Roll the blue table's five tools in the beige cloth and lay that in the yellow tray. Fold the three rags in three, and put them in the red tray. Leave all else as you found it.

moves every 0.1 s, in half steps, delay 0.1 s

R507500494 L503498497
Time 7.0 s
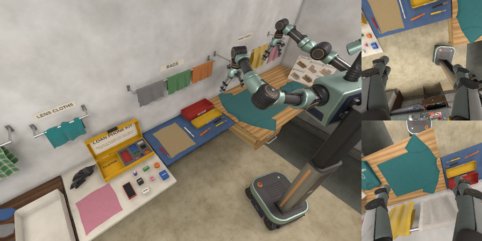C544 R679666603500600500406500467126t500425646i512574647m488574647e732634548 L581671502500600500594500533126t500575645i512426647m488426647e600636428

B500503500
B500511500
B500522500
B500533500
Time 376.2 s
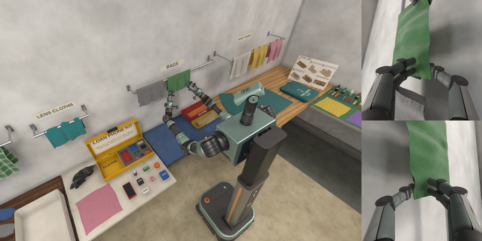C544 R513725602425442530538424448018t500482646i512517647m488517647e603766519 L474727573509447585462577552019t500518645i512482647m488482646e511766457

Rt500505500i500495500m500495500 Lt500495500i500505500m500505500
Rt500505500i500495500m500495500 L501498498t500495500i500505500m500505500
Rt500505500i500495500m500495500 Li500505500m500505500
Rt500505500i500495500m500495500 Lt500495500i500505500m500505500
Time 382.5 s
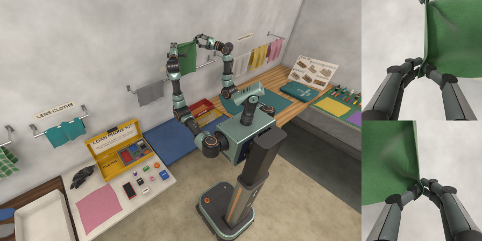C544 R526623586413489548507401490000t500494646i512505647m488505648e590705540 L487623557499490599493599510000t500507647i512494648m488496648e499705480

hold
hold
hold
hold
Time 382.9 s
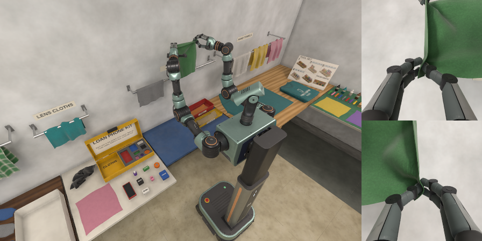C544 R526623586413489548507401490000t500494646i512505647m488505648e590705540 L487623557499490599493599510000t500507647i512494648m488496648e499705480

B501495499
B503484498
B505469496
B507455494
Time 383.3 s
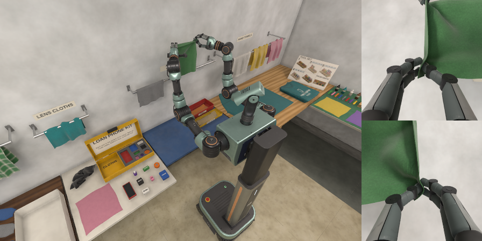C544 R531623590413489548507401490000t500494646i512505647m488505648e595705544 L492623562500489599493599510000t500507647i512494648m488496648e504705484

L522498515498500500500 B509445492
B511439491
B510441491
B509444492
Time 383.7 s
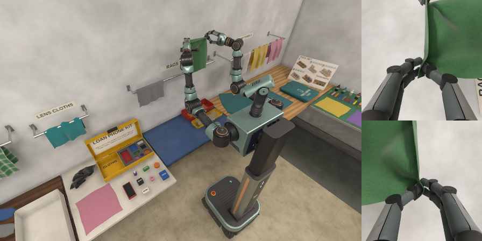C544 R554623610414489551507401490000t500494646i512505647m488505648e616705562 L515623583502491600493599510000t500507647i512494648m488496648e524704504

B508453493
B507464495
B504478496
R494498493 B501492498
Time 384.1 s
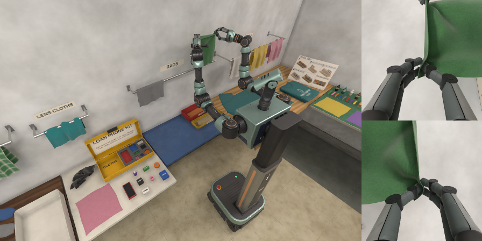C544 R570623622415489552507401490000t500494646i512505647m488505648e629705572 L530623596504491599493599510000t500507647i512494648m488496648e536705516

hold
hold
hold
hold
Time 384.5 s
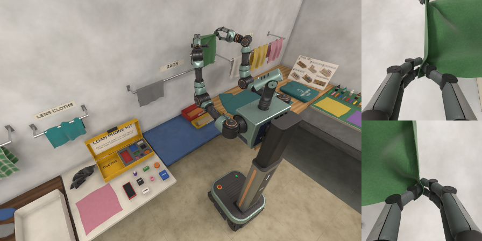C544 R567623620415489552507401490000t500494646i512505647m488505648e630705572 L527623593504490599494599510000t500507647i512494648m488496648e537705516

hold
hold
hold
hold
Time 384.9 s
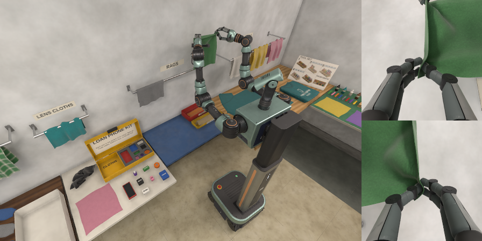C544 R569623621415489552507401490000t500494646i512505647m488505648e630705572 L529623595504490599493599510000t500507647i512494648m488496648e537704516

hold
hold
hold
hold
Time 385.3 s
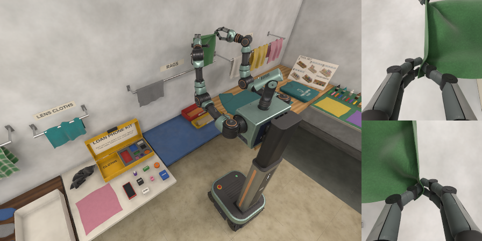C544 R568623621415489552507401490000t500494646i512505647m488505648e630705572 L528623594504490599494599510000t500507647i512494648m488496648e537704516

hold
hold
hold
hold
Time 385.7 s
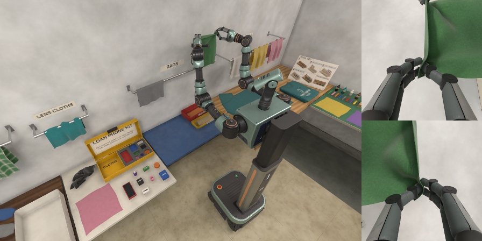C544 R568623621415489552507401490000t500494646i512505647m488505648e630705572 L528623594504490599494599510000t500507647i512494648m488496648e537704516

R503504497500494500500 L503504497500494500500
R503514497500490498500 L505514497500488500500
R506526499 L507526496498492499500
R506538499498498499500 L507536496498496499500
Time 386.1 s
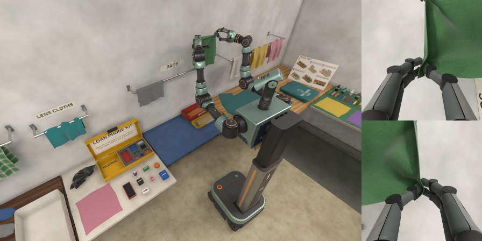C544 R569626621413490548506401490000t500494646i512505647m488505648e631708573 L529626594499491600493599509000t500507647i512494648m488496648e539708517

R503550495496498499500 L502550493498498499500
R501560494495498497500 L502562491495500497500
R502570493497500497500 L504572491495502495500
R505580495495500495500 L506580492495500495500
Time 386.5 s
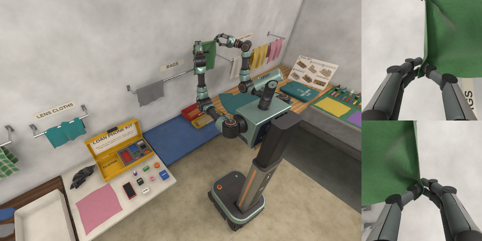C544 R569639620413493548505400493000t500494646i512505647m488505648e632719573 L529639593498494600496600506000t500507647i512494648m488496648e541719517

R505588495495500495500 L508586492495500497500
R505590495493500496500 L508590492493500498500
R505594495493500496500 L506596492493500496500
R504596493492500494500 L506598492492500494500
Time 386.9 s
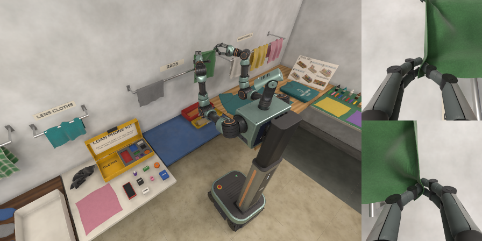C544 R570661620412499548501400499000t500494646i512505647m488505648e634734569 L531661592497499600499600501000t500507647i512494648m488496648e546735515

R503598495494500493500 L506596492492500494500
R503596495492500494500 L504594493493500496500
R503596495492500494500 L504596493493500496500
R503590495492500494500 L505592495490500494500
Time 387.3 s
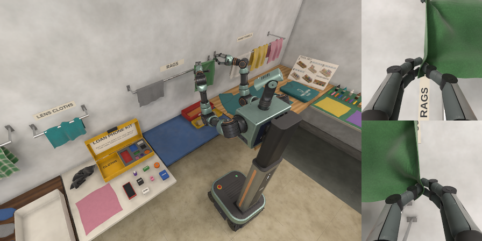C544 R570682619413505548497400504000t500494646i512505647m488505648e637749563 L532682591497504600503600496000t500507647i512494648m488496648e552751509

R501584496493500496500 L503584495490500494500
R501580498492498494500 L501580496492500494500
R500576500492498494500 L500576498492500494500
R499574502490500494500 L499574502490500494500
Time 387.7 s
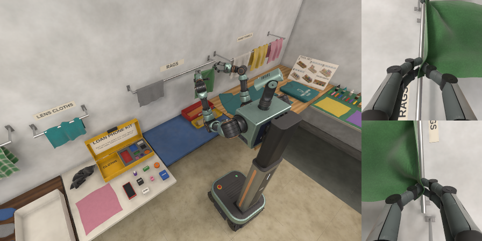C544 R570697619413511547493401509000t500494646i512505647m488505648e642760557 L532697591498510600507599491000t500507647i512494648m488496648e557761502

R497572503490500492500 L497572505490500494500
R493576506489500490500 L494576508490500492500
R492576510489500490500 L492576510487500491500
R491572513487500491500 L490572511487500491500
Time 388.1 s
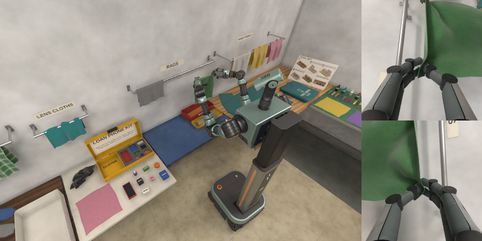C544 R569715621414520546486403518000t500494646i512505647m488505648e644765552 L530716593499519598513597482000t500507647i512494648m488496648e560767497

R489568515488500493500 L489568513488500493500
R489560515490500492500 L489560515490500494500
R489554515492500494500 L489556515490500494500
R489548515492500494500 L489550515492500494500
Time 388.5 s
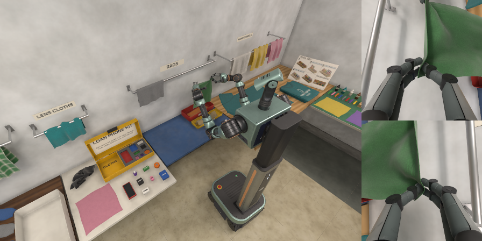C544 R567727624415527544482405524000t500494646i512505647m488505648e645768550 L528727596500525597517595475000t500507647i512494648m488496648e559770493

R487544515492502494500 L487544515492500494500
R486540518493502496500 L484540518495500495500
R484536520495500495500 L482534521495500495500
R485532522495500495500 L484532520495500495500
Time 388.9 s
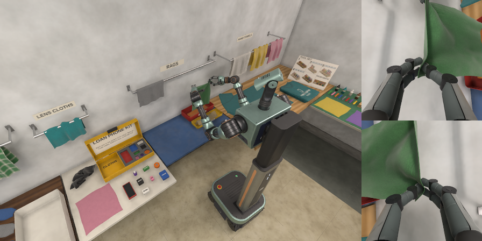C544 R563737629416533543478407529000t500494646i512505647m488505648e644767550 L524737601501530595522593470000t500507647i512494648m488496648e557770492

R485526522495500497500 L484526520495500497500
R484520520 L486522520496500499500
R486514518498500499500 L488514517498500499500
R487510515 L487510515
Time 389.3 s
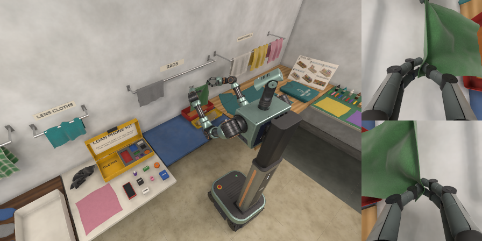C544 R560742633417535542477408532000t500494646i512505647m488505648e643765552 L521742605502532595523592468000t500507647i512494648m488496648e554768493

R489508515498500499500 L487508515500500498500
R489506515 L487506515498500499500
R487506515500500498500 L487506515
R487506515500500498500 L487506515
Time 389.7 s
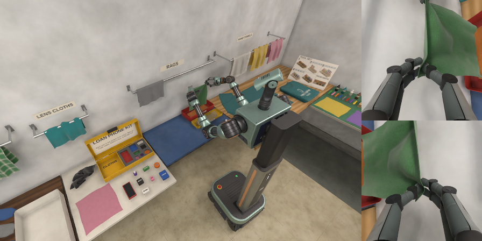C544 R557744637417537542476409533000t500494646i512505647m488505648e642763554 L518744609502534594524591467000t500507647i512494648m488496648e552766495

R489504515 L489504515
R491504513 L491504513500500498500
R491502513498500500500 L491504513
R492502510498500499500 L490502511
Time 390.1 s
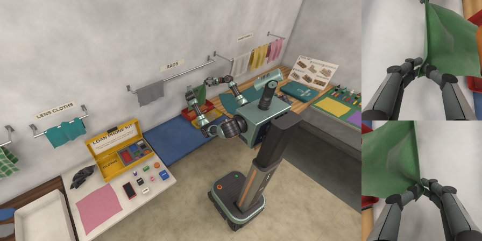C544 R555745640417538541475409533000t500494646i512505647m488505648e641760556 L516745612502534594525591467000t500507647i512494648m488496648e550764496

R494502510 L492502510498500500500
R496500507 L496500507
R497500505 L497498503
R498500500 L498498500
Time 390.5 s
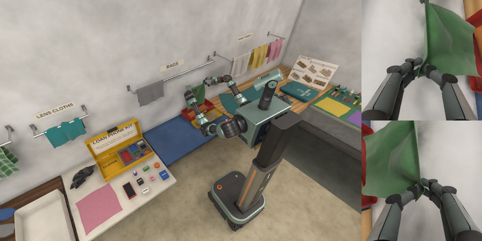C544 R553746643417538541475409534000t500494646i512505647m488505648e640758557 L515746614502535594525591466000t500507647i512494648m488496648e548762498

hold
R500496498
L501498498
hold
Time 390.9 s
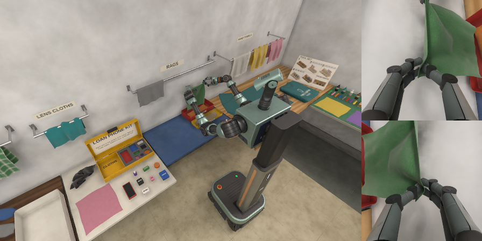C544 R553746643417538541475409534000t500494646i512505647m488505648e640758557 L514746614502535594525591466000t500507647i512494648m488496648e548762498

hold
hold
hold
R501496498
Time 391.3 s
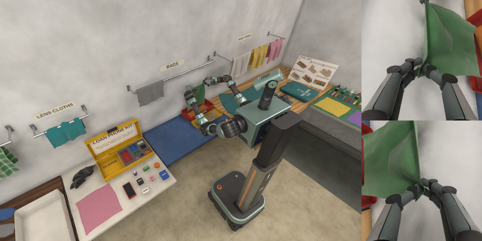C544 R553746643417538541475409534000t500494646i512505647m488505648e640758557 L514746614502535594525591466000t500507647i512494648m488496648e548762498

hold
hold
hold
hold
hold
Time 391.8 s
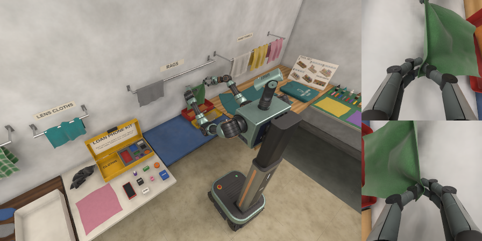C544 R553746643417538541475409534000t500494646i512505647m488505648e640758558 L514746614502535594525591466000t500507647i512494648m488496648e548762498

hold
R503502497 L503502495
R505508495 L506508492500500498500
R506514492 L510514489
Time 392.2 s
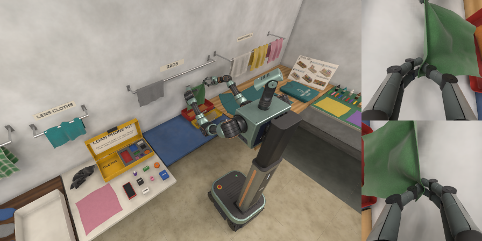C544 R553747643417538541475409534000t500494646i512505647m488505648e640758557 L515747614502535594525590466000t500507647i512494648m488496648e549763497

R508518490498500500500 L511516485
R510522489498500499500 L512522483500500498500
R512524489498500499500 L514522482498500499500
R511522485498500499500 L514522482498500499500
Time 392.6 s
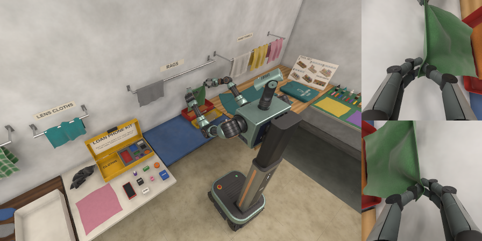C544 R555753640418540541474410536000t500494646i512504647m488505648e642761555 L517752610503536593526590465000t500507647i512494648m488496648e551767494

R512520483498500499500 L516520480498500499500
R514520480495500497500 L516522480495500497500
R515522478495500495500 L515520478495500495500
R517524477495500495500 L515522478495500495500
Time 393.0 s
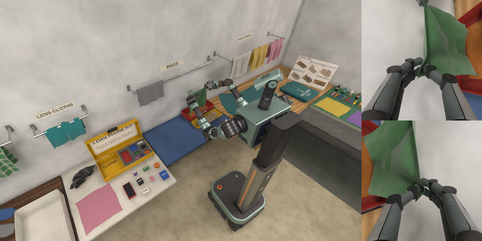C544 R558757637419542540472412538000t500494646i512504647m488505648e643765552 L520757607503538592528588462000t500507647i512494648m488496648e554770491

R517526475495500495500 L517526477495500495500
R517530475495500495500 L519530477493500496500
R517532475493500496500 L519534475493500496500
R519538475493500496500 L519538475495500495500
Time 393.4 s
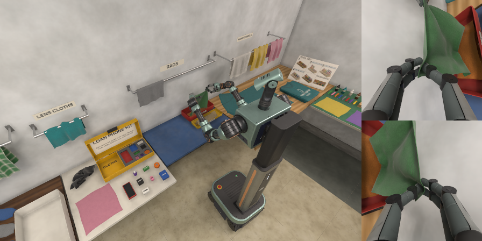C544 R561763632420547538469414542000t500494646i512504647m488505648e646769548 L523763602505542590531585458000t500507647i512494648m488496648e557773488

R519538475493500496500 L519538475495500495500
R517534477495500495500 L515534478495500495500
R516532480495500495500 L513532478493500498500
R511522485 L510522483495502497500
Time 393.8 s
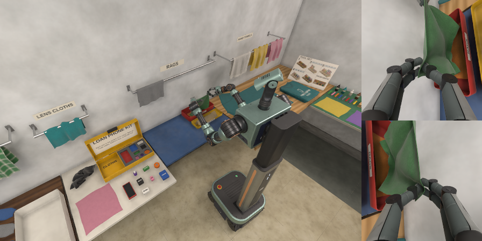C544 R565771628422551536467417545000t500494646i512504647m488505648e648773544 L527771598506546589534583455000t500507647i512494648m488496648e561777483

R507514488498500499500 L508514490
R502506493
hold
L501498498
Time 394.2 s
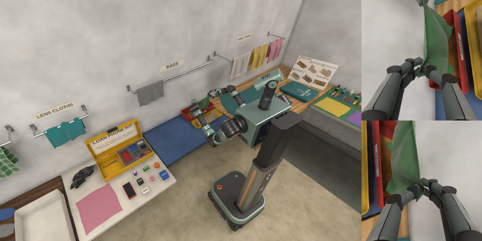C544 R565774627422552535466418546000t500494646i512504647m488505648e649774543 L528774597507547588534582454000t500507647i512494648m488496648e561777482

L501498498
R501496498
hold
hold
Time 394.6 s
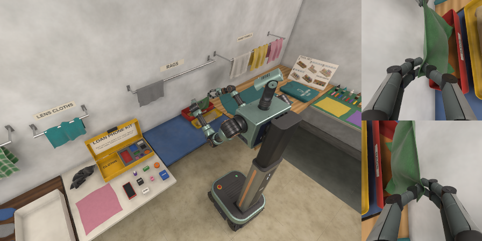C544 R565774627422552535466418546000t500494646i512504647m488505648e649774543 L528774597507547588534582454000t500507647i512494648m488496648e561778482

hold
hold
hold
hold
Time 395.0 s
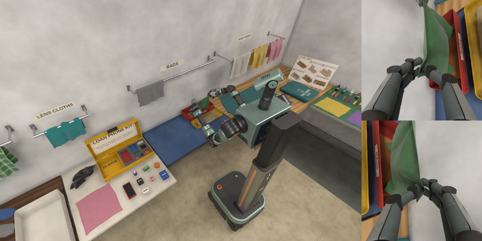C544 R565773627422552535466418546000t500494646i512504647m488505648e649774543 L528774597507547588534582454000t500507647i512494648m488496648e561778482

hold
hold
hold
hold
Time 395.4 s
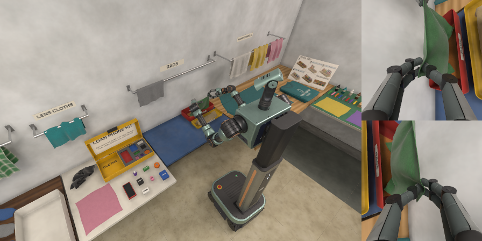C544 R565773627422552535466418546000t500494646i512504647m488505648e649774543 L528774597507547588534582454000t500507647i512494648m488496648e561778482

hold
L501496498
R500492500 L500492500500498502500
R499486502502498501500 L497484503
R496474507505498503500 L494474508503500503500
R492466510505500505500 L492466510505500505500
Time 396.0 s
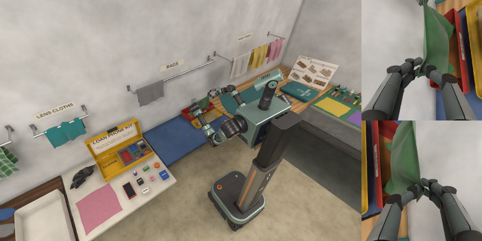C544 R565771628421551535467417545000t500494646i512504647m488505648e649773544 L527771598506546589533583455000t500507647i512494648m488496648e561777483

R489458513505500505500 L489460513505500505500
R487454515507500504500 L488452517507500504500
R487450515507500504500 L486452518507500504500
R485450516508500506500 L486452518508500506500
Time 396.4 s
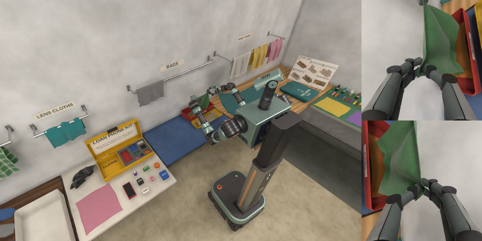C544 R562763631420547537469414541000t500494646i512504647m488505648e646770548 L525763601505543590531585458000t500507647i512494648m488496648e558774487

R487454515505500505500 L487456515507500504500
R489460515505500505500 L489460515505500505500
R489462515505500505500 L487462515505500503500
R489466515505500503500 L489466515505500503500
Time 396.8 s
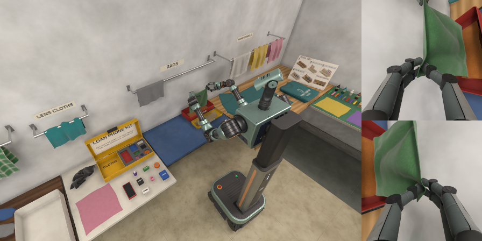C544 R559753635418542539473411537000t500494646i512504647m488505648e644766552 L521754605503538592527588462000t500507647i512494648m488496648e555770491

R489468515505500503500 L489470515505500503500
R487468515505500503500 L489470515505500503500
R489474515 L487472513
R489476513503500503500 L489476513503500503500
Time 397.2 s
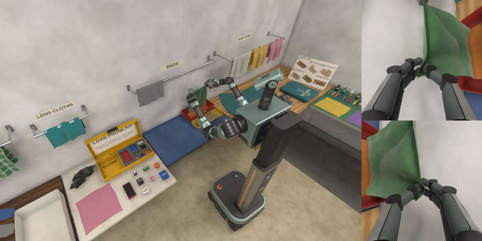C544 R557748638418540540474410535000t500494646i512504647m488505648e642762555 L519748609503536593526590465000t500507647i512494648m488496648e552767495

R491486513 L491484513
R492492510502500501500 L493492512502500501500
R494496510 L492496510
R492496510 L492498510
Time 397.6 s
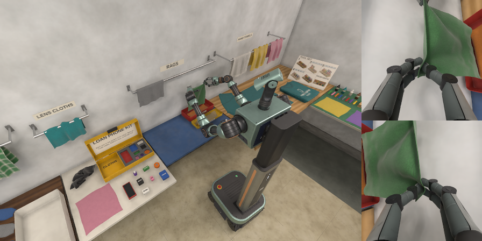C544 R555746641417538541475409534000t500494646i512504647m488505648e640759557 L517746612502535594525591466000t500507647i512494648m488496648e550764496

R492498510502502501500 L492498510
R492500510 L492500510502500501500
R494500510 L492500508
R494498508 L494498508
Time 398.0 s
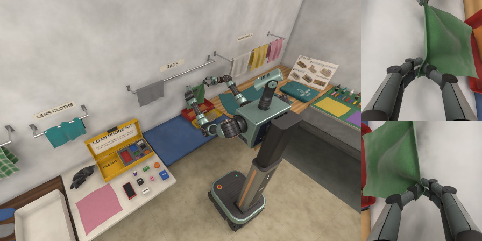C544 R552746644417537542476409533000t500494646i512504647m488505648e639757558 L514746615502534594524591467000t500507647i512494648m488496648e549763498

R494498508 L494498508
R493500506 L496500507
R495500505 L495500505
R497498505 L497498503
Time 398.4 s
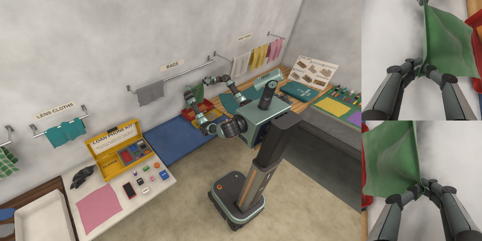C544 R551747646417537542476409533000t500494646i512504647m488505648e639755559 L513747617502534594524591467000t500507647i512494648m488496648e548761499

L498498500
R500498500 L500498500
hold
hold
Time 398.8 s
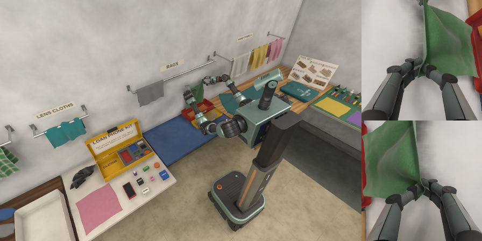C544 R550747647417537542476409533000t500494646i512504647m488505648e638755560 L513747617502534594524591467000t500507647i512494648m488496648e547761499

hold
hold
hold
hold
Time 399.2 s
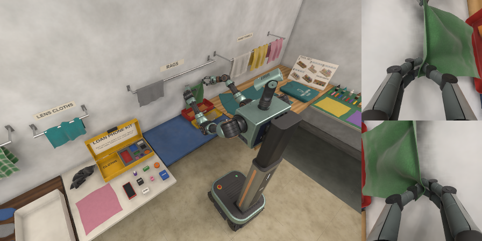C544 R550747647417537542476409533000t500494646i512504647m488505648e638755560 L513747617502534594524591467000t500507647i512494648m488496648e547761499

hold
hold
hold
hold
